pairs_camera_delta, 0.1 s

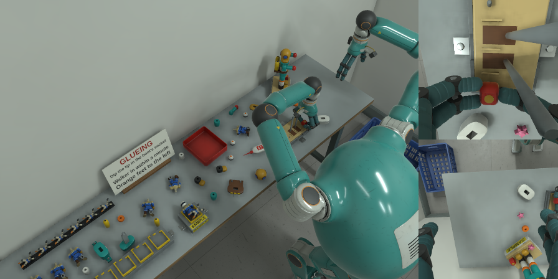R 589 -297 1752, 4 61 79, -76 54 -37, 126, tips 0 -75 146, 12 74 147, -12 74 147. L 412 -66 1841, 4 62 79, -63 -60 50, 16, tips 0 19 129, 12 -15 131, -12 -15 130. Base. Camera 1475, -3 -60 -80

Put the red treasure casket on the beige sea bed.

R: position x=+0 y=+0 z=+0 index index_x=+0 index_y=+0 index_z=+0 middle middle_x=+0 middle_y=+0 middle_z=+0 | L: position x=-2 y=+4 z=+3 rotation rx=-0.3 ry=+0.2 rz=+0.0 grip=-15 thumb thumb_x=+0 thumb_y=-5 thumb_z=-1 index index_x=+0 index_y=+6 index_z=-3 middle middle_x=+0 middle_y=+6 middle_z=-3 | base forward=+0 left=+0 turn_left=+0.0
